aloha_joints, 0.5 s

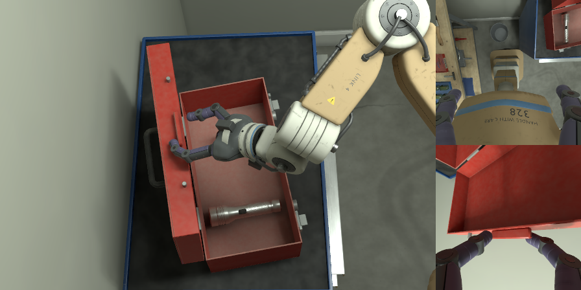R joints -48 129 46 122 -69 -45 94, 514 -447 341, 80 -38 -48, 46 89 7, 45, tips 0 -30 147, 0 32 147. L joints 157 -16 -131 52 33 103 -7, 283 -33 553, 0 0 -100, 0 -100 0, 126, tips 0 75 146, 0 -74 147. Torso joints 709. Camera 371 10 1284, 8 -41 -91, -100 -1 -8
[2.746, -0.282, -2.281, 0.908, 0.576, 1.804, -0.120, 1.00, 0.000, 0.075, 0.146, 0.000, -0.074, 0.147, -0.831, 2.243, 0.807, 2.136, -1.200, -0.791, 1.634, 0.36, 0.000, -0.030, 0.147, 0.000, 0.032, 0.147, 0.709]

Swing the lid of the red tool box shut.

[2.742, -0.278, -2.288, 0.908, 0.582, 1.803, -0.121, 1.00, 0.000, 0.075, 0.146, 0.000, -0.074, 0.147, -0.628, 1.306, 0.867, 2.446, -1.002, -0.686, 0.880, 0.34, 0.000, -0.030, 0.147, 0.000, 0.029, 0.146, 0.709]
